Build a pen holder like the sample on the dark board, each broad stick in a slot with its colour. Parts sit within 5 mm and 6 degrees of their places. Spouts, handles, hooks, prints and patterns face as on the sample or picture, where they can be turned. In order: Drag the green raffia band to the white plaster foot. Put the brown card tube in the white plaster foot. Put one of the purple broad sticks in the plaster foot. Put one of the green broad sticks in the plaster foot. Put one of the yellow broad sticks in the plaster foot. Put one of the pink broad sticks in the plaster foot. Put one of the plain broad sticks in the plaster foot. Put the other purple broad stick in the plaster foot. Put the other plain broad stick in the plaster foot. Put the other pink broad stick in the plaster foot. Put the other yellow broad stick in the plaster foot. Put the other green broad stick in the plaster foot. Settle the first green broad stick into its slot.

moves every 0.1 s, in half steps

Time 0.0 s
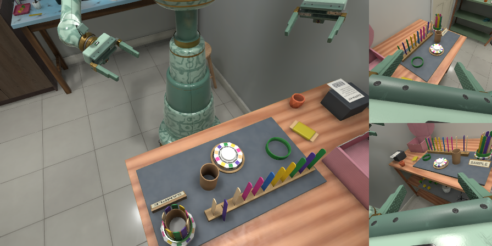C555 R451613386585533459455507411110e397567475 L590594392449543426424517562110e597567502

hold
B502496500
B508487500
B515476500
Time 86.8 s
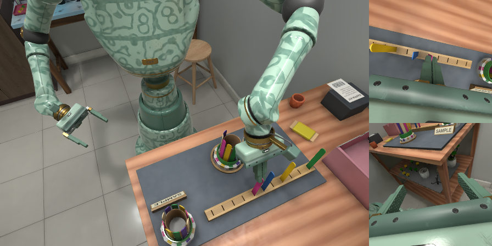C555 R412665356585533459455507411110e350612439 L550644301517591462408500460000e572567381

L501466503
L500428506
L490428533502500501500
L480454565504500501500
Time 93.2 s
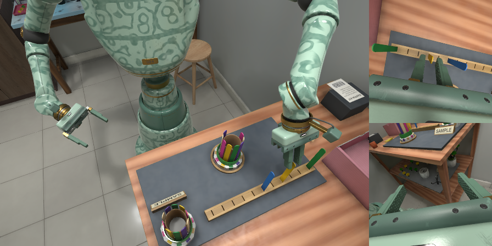C555 R412665356585533459455507411110e350612439 L575643312517591462409500459022e586565395

hold
hold
hold
L499500502500500500478
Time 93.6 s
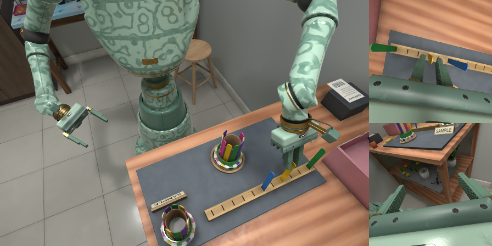C555 R412665356585533459455507411110e350612439 L575644312517591462409500459016e585565395

L500500500
hold
hold
L499478502500496500500
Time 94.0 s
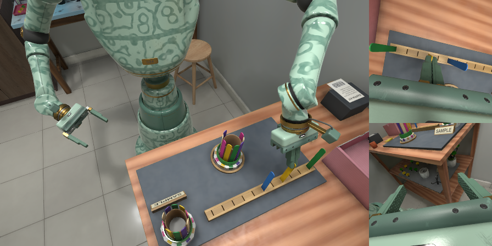C555 R412665356585533459455507411110e350612439 L575644311517591462409499458000e585565395

L499438502502490501500e506462502
L490424520502484501500
L477444551502478501500
L459470568502476501500
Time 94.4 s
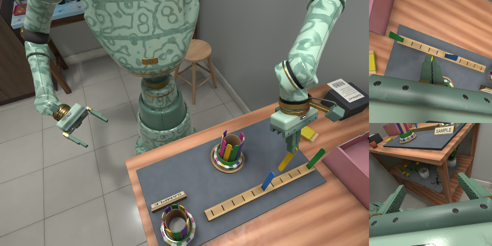C555 R412665356585533459455507411110e350612439 L571631319521592466416499446000e588558398

L444488564502476501500
L433498558502474501500
L429500559502474501500
L429500559502476501500
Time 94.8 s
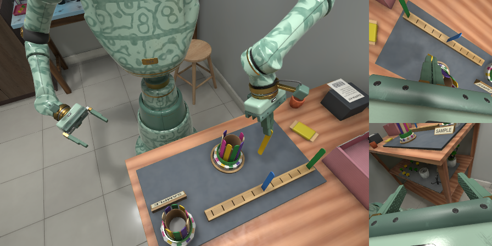C555 R412665355585533459455507411110e350612439 L556630332527592471427500432000e588557398

L429500559502476501500
L431500558502474501500
L435500553502474501500e475496465
L448502532504476501500e468498460
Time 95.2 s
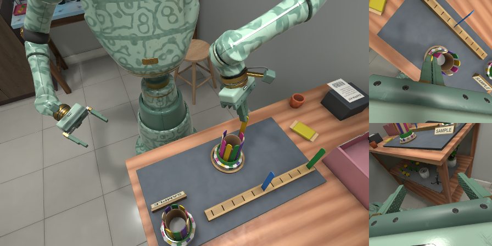C555 R412665356585533459455507411110e350612439 L542630343532592477441500419000e584557392

L461506502504476501500
L476508491502480501500
hold
L498500499
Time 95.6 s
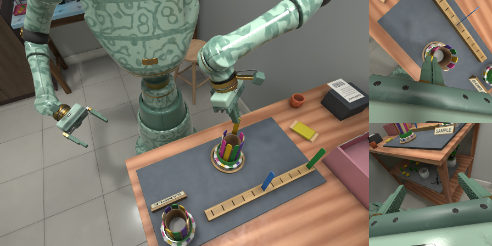C555 R412665355585533459455507411110e350612439 L538631342534592482451501413000e578558385

hold
hold
hold
hold
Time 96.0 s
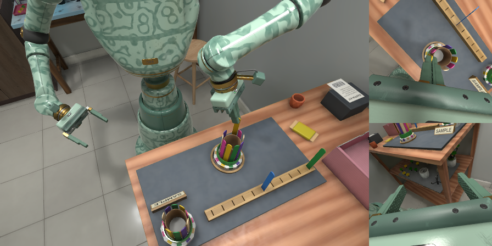C555 R412665356585533459455507411110e350612439 L538631342534592482451501413000e578558385

hold
L501500498
L498500493501500503500
L497500490
L499502491
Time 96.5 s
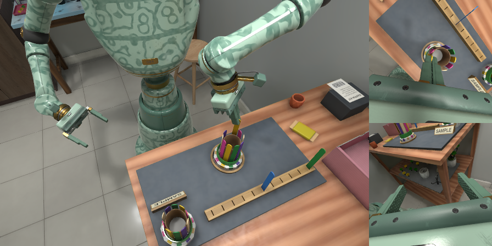C555 R412665356585533459455507411110e350612439 L538631341533593483451501413000e578558385

L500506494
L501508496
L503510499
L502510501
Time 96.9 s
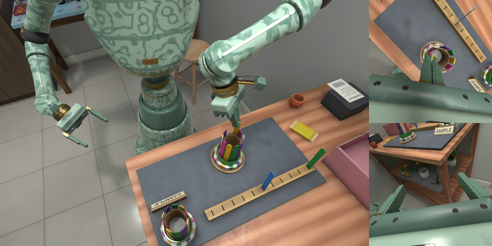C555 R412665356585533459455507411110e350612439 L538633340533593483451501413000e578559385

L502510501
L503510499
L503510499
L503510499
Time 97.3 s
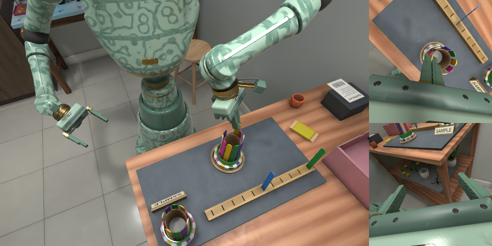C555 R412665356585533459455507411110e350612439 L538635339533593483451501413000e578561385

L502510501
L502510501
L500510500
L500510500
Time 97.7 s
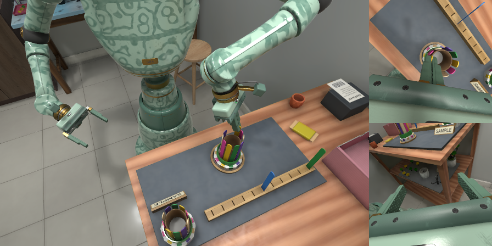C555 R412665356585533459455507411110e350612439 L539638339533593483451501413000e577562385

L500510500
L500510500
L500510500
L500512500
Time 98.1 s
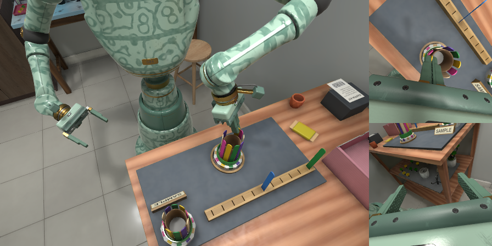C555 R412665356585533459455507411110e350612439 L539640339533593483451501413000e577563385

L502512501
L502508501
L502504501500500500500
L500500500
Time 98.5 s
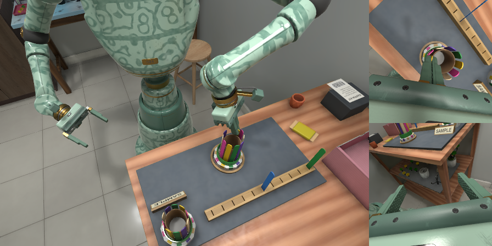C555 R412665356585533459455507411110e350612439 L539642339532593483451501413000e577565385

hold
hold
hold
L500500500500500500522
hold
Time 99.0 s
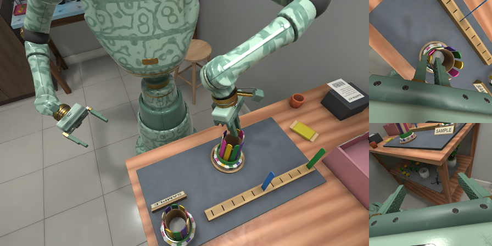C555 R412665356585533459455507411110e350612439 L539642339532593483451501413022e577565385

hold
hold
L500486500500504500500
L500452500500512500500
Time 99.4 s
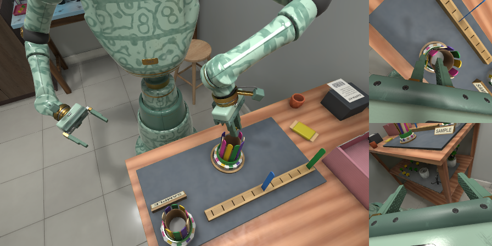C555 R412665356585533459455507411110e350612439 L539640339532593482448501414022e577564385

L514436497500518500500
L551456485500520500500
L582478475500520500500
L593490473500520500500
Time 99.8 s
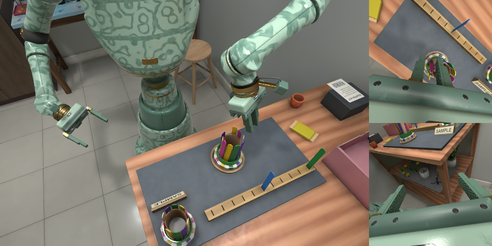C555 R412665356585533459455507411110e350612439 L551631335528593477436501423022e584558392

L593494473500520500500
L593496473500520500500
L592498472500520500500e522494538
L593498473500520500500
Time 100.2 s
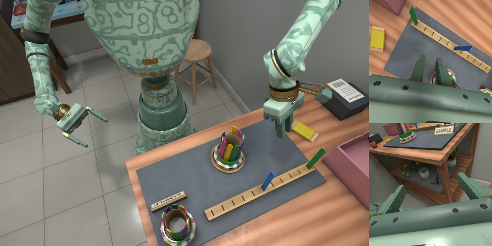C555 R412665356585533459455507411110e350612439 L572631329524593473425500434022e591557402

L593498473497520501500
L591502474497520501500
L591502474498520499500
L586504475500520500500
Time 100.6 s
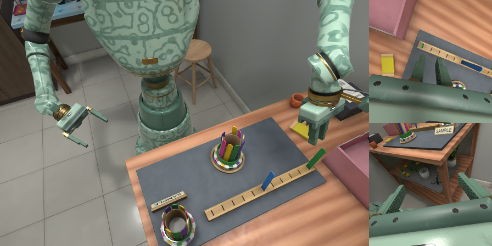C555 R412665356585533459455507411110e350612439 L593631323518593469415499447022e593558407

L570512479500520500500
L537534488498520499500
L506546496499516497500
L497538501
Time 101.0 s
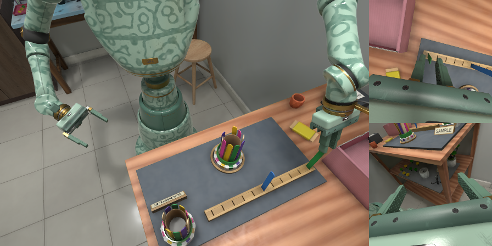C555 R412665356585533459455507411110e350612439 L600639321515593467409499458022e593562406

L497522501500502500500
L499510502
hold
hold
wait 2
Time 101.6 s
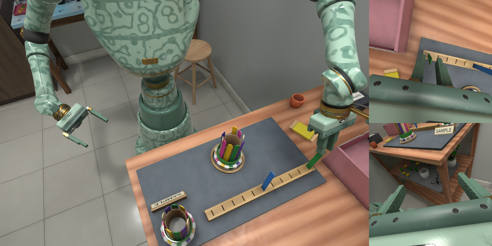C555 R412665356585533459455507411110e350612439 L600641321514593467409499458022e592563406

hold
L497500501498500499500
hold
hold
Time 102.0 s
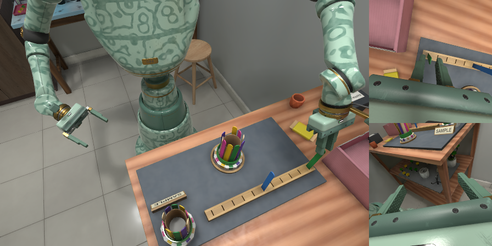C555 R412665356585533459455507411110e350612439 L599641321515593466409499458022e592563406

hold
L500498500500500500478
hold
hold
hold
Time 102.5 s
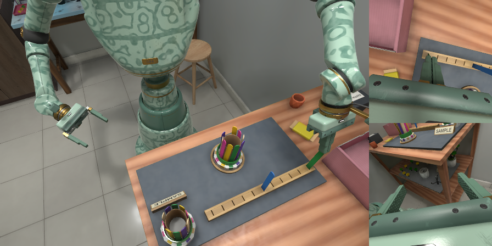C555 R412665356585533459455507411110e350612439 L599641321515593466409499458000e592563406

L499478502500496500500
L499438502500490500500
L488426521500480500500
L470446551502470501500
